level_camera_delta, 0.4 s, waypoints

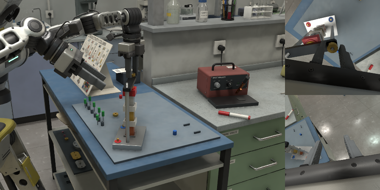R -110 264 826, 78 62 8, 11 0 -99, 55. L -39 349 1188, 0 100 0, 52 0 85, 33. Base. Camera 607, 0 34 94, 100 0 0

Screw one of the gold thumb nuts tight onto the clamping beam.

R500500500 L500499500500403500500 B500500500
